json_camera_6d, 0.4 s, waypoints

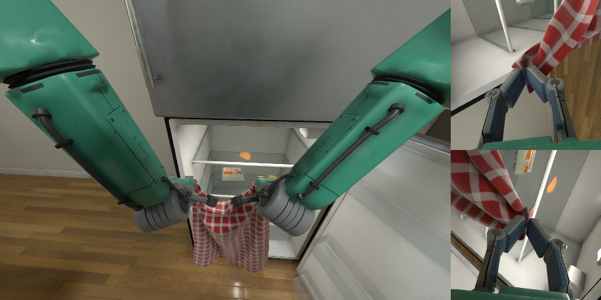R 109 118 492, 0 6 100, 0 -100 6, 3. L -112 117 493, 0 6 100, 0 100 -6, 3. Base. Head 0 32. Camera 1254, 0 -85 -53
{"right": {"position": [0.109, 0.118, 0.492], "rotation": [-1.000, -0.003, 0.005, 0.003, -0.998, 0.058], "gripper": 0.003}, "left": {"position": [-0.112, 0.117, 0.493], "rotation": [1.000, 0.004, -0.003, -0.004, 0.998, -0.057], "gripper": 0.003}, "base": [0.000, 0.000, 0.000], "head": [0.001, 0.550]}

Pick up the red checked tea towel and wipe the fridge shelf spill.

{"right": {"position": [0.109, 0.118, 0.492], "rotation": [-1.000, -0.002, 0.005, 0.002, -0.998, 0.058], "gripper": 0.000}, "left": {"position": [-0.112, 0.117, 0.493], "rotation": [1.000, 0.002, -0.004, -0.002, 0.998, -0.057], "gripper": 0.000}, "base": [0.000, 0.000, 0.000], "head": [0.004, 0.550]}
